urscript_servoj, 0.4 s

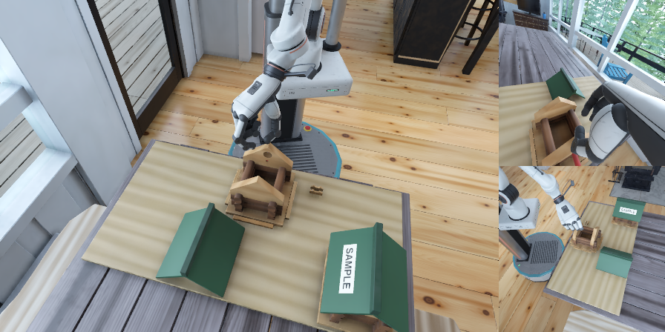R joints 21 -2 131 -60 23 94, 550 -225 190, 30 10 -95, 37 -93 2, 13, tips 24 42 155, 25 91 156, 9 62 105, -14 57 94, -30 55 85. Torso joints 473. Base. Camera 1177 -322 872, -63 7 -77, 10 99 0
servoj([0.3728, -0.0318, 2.2851, -1.0463, 0.4067, 1.6376])
rq_move(230)
set_thumb([0.024, 0.042, 0.155])
set_index([0.025, 0.091, 0.156])
set_middle([0.009, 0.062, 0.105])
set_ring([-0.014, 0.057, 0.094])
set_little([-0.030, 0.055, 0.085])
set_torso([0.473])
set_base([0.000, 0.000, 0.0000])

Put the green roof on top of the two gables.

servoj([0.4455, 0.0268, 2.2267, -1.1434, 0.1964, 1.5154])
rq_move(231)
set_index([0.024, 0.091, 0.156])
set_ring([-0.015, 0.057, 0.094])
set_little([-0.029, 0.055, 0.084])
set_base([0.000, 0.000, -0.0001])
